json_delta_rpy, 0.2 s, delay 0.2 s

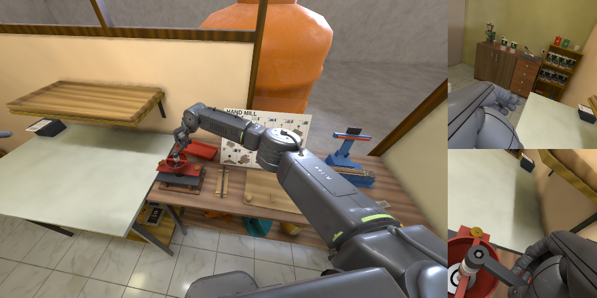R 630 97 201, -7 1 -100, 68 74 -4, 8, tips 11 26 104, 20 47 105, 4 47 105, -8 36 47, -18 35 43. L 398 421 481, 79 25 -56, 30 -95 0, 81, tips 13 10 103, 18 -89 104, 3 -89 105, -11 -90 102, -24 -88 86. Base. Head -9 46. Camera 134 -10 668, 69 -11 -72, -15 -99 0

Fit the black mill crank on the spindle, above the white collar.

{"right": {"position": {"x": -0.3, "y": -0.4, "z": -4.6}, "grip": 0.00}}
